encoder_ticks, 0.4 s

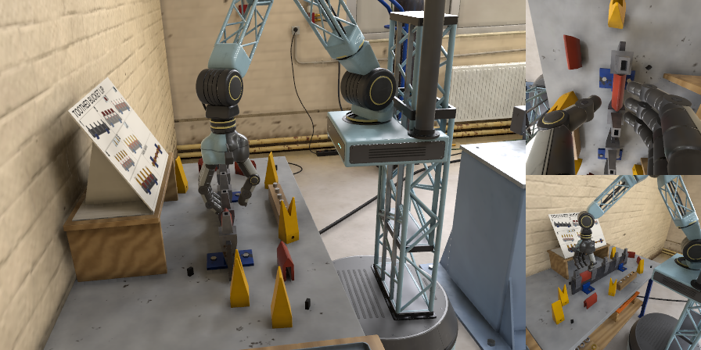R joints -25 32 26 107 -18 46 55, 503 454 177, -1 1 -100, 99 10 -1, 40, tips 0 -33 176, 30 30 178, 0 30 178, -30 30 178. Torso joints 462. Camera 425 1503 660, -1 -93 -37, -100 2 -4
1764,2411,2349,3261,1841,2566,2672,40,0,-33,176,30,30,178,0,30,178,-30,30,178,462

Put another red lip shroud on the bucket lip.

1699,2406,2339,3337,1826,2496,2756,40,0,-33,176,30,31,178,0,30,178,-30,30,178,462
